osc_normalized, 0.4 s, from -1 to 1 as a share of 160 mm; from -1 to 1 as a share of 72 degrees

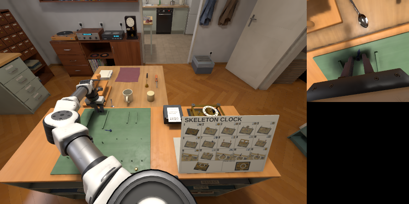R 806 362 23, -1 -2 -100, -5 -100 2, 26. Base. Camera 251 -2 662, 70 -2 -71, -3 -100 0

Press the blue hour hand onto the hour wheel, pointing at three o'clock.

[0.000, 0.000, 0.000, 0.000, 0.000, 0.000, 1.00, 0.000, 0.000, 0.000]
